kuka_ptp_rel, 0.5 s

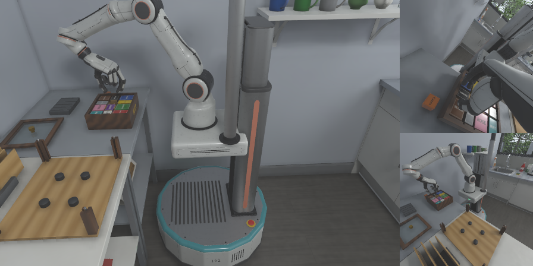R joints 17 27 87 -55 127 120, 490 -192 892, 1 -1 -100, -100 1 -1, 45, tips 21 33 177, 34 99 178, 9 99 178, -14 57 94, -31 56 83. Torso joints 394. Base. Camera 100 1063 1441, -3 -83 -55, -100 5 -1

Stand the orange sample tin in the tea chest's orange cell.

PTP_REL {A1 4.27, A2 12.92, A3 -16.77, A4 -6.32, A5 5.94, A6 -9.00}
GRIP(44.8)
SET_little({little_x -0.5, little_y -1.0, little_z 1.9})
